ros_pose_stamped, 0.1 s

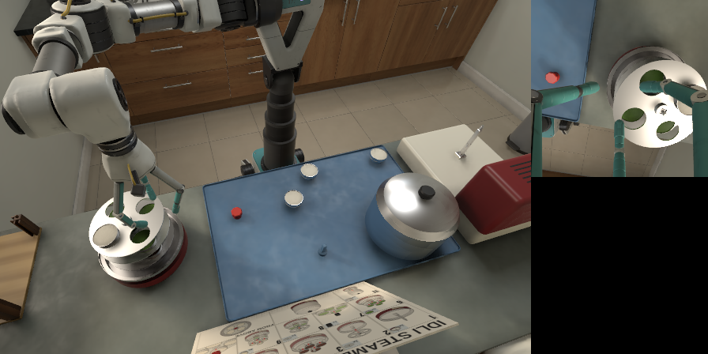R 524 -534 196, 0 -1 -100, -38 -93 1, 64, tips 0 -38 199, 33 19 200, -33 19 199. Base. Camera 922 -424 734, -58 22 -79, 36 93 -1
pose: {position: {x: 0.5241, y: -0.5337, z: 0.1961}, orientation: {x: 0.981, y: -0.193, z: 0.002, w: 0.004}}
gripper: {position: 0.0643}
thumb: {thumb_x: 0.0000, thumb_y: -0.0385, thumb_z: 0.1991}
index: {index_x: 0.0335, index_y: 0.0193, index_z: 0.1995}
middle: {middle_x: -0.0335, middle_y: 0.0190, middle_z: 0.1993}
base: {forward: 0.0000, left: 0.0000, turn_left: 0.000}

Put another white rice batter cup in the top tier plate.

pose: {position: {x: 0.5214, y: -0.4644, z: 0.1785}, orientation: {x: 0.987, y: -0.159, z: -0.001, w: 0.000}}
gripper: {position: 0.0645}
thumb: {thumb_x: 0.0000, thumb_y: -0.0387, thumb_z: 0.1991}
index: {index_x: 0.0331, index_y: 0.0192, index_z: 0.1996}
middle: {middle_x: -0.0331, middle_y: 0.0188, middle_z: 0.1993}
base: {forward: 0.0000, left: 0.0001, turn_left: 0.000}
